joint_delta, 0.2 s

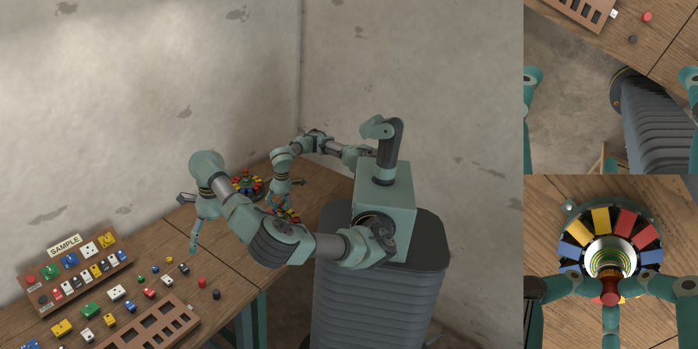R joints 72 51 -70 129 -140 126 131, 387 -229 122, 0 0 -100, 20 98 0, 18, tips 0 -18 132, 15 8 132, -14 8 132. L joints 128 42 -106 88 -107 126 -59, 490 262 380, 0 0 -100, 50 -86 0, 142, tips 0 82 147, 71 -41 147, -71 -41 147. Torso joints 373. Base. Camera 145 1078 1159, 20 -81 -55, -97 -23 -2

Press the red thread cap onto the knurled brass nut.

R523498506499514517494503t500497499i502501500m497501499 L500500500501500500500500 B500500500
